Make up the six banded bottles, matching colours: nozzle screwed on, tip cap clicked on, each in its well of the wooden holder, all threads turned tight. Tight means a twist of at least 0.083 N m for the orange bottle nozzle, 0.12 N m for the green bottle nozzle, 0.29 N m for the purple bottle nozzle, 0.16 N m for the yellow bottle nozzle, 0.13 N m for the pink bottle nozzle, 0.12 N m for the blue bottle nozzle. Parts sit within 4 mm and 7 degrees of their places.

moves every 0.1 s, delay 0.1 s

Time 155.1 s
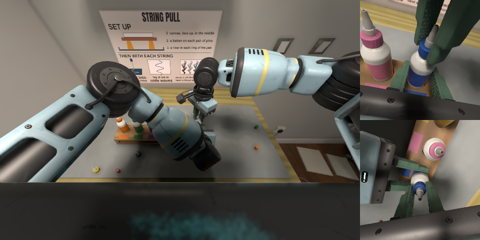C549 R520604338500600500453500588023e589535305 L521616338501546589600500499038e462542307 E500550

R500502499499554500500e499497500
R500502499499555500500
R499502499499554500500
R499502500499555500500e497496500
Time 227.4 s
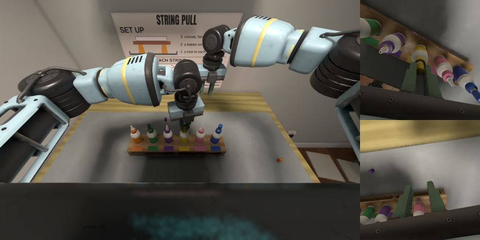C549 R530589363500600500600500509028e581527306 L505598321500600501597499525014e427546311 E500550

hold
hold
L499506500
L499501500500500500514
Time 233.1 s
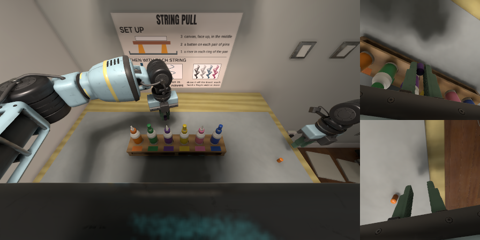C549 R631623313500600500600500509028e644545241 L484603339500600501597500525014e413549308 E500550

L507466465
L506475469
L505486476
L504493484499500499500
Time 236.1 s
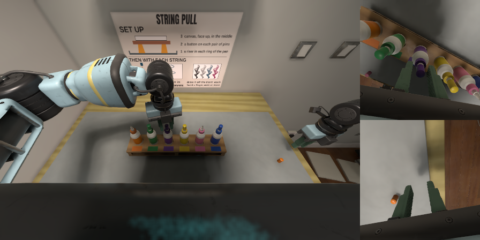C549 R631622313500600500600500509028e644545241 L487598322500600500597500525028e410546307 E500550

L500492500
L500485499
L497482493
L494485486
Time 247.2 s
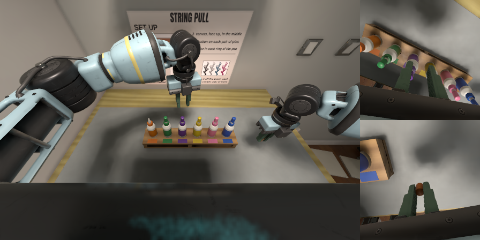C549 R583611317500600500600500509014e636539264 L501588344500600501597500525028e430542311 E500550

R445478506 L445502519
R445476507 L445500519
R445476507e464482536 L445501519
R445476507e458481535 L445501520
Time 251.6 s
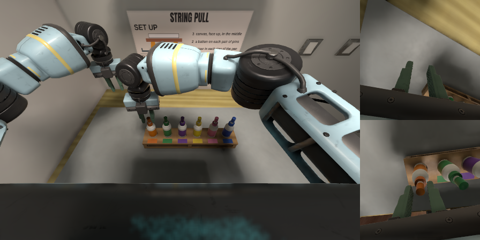C549 R468598333500600500600500509027e539534306 L428588371500600500597500525028e395542300 E500550

R513476500
R521469500
R530462500
R536460500500500500532e535476500
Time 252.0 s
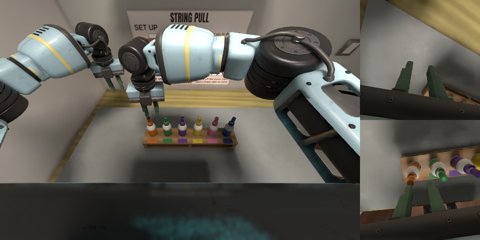C549 R475587333500600500600500509027e545528307 L429589371500600500597500525028e395542301 E500550

R533465500e532477497
R528471500
R519480500
R512488501
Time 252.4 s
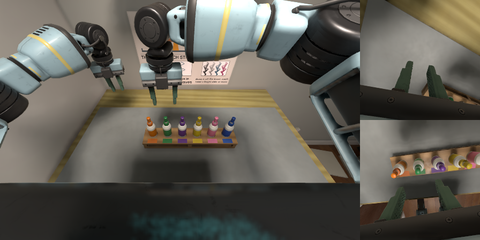C549 R488572333500600500600500509060e559519306 L428589371500600500597500525028e395542301 E500550

R506494500
R502498500
hold
hold
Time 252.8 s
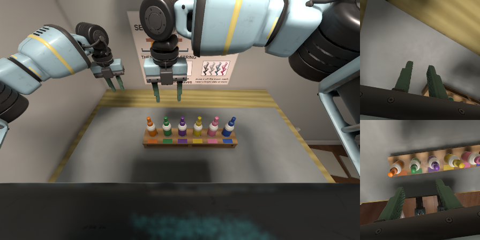C549 R490570333500600500600500509059e562517305 L428589371500600500597500525028e395542301 E500550

hold
hold
hold
hold
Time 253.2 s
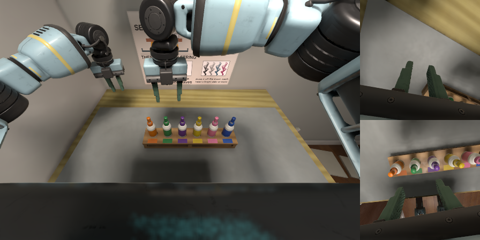C549 R490570333500600500600500509059e562517305 L429589371500600500597500525028e395542301 E500550

hold
hold
hold
hold
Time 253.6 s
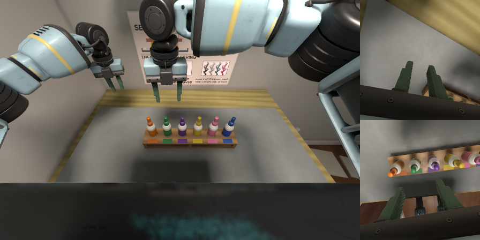C549 R490570333500600500600500509059e562517305 L428589371500600500597500525028e395542301 E500550

done
